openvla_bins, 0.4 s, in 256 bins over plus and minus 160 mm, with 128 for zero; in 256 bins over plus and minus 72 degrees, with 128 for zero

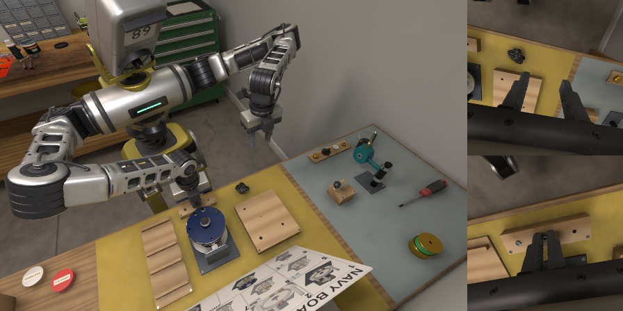R -126 160 755, 5 66 75, 90 -35 25, 8. L 84 -46 712, 5 66 75, 90 -36 25, 46. Base. Camera 692, -5 -66 -75

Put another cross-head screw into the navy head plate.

128 122 121 128 128 128 0 128 128 128 128 128 128 106 128 128 128
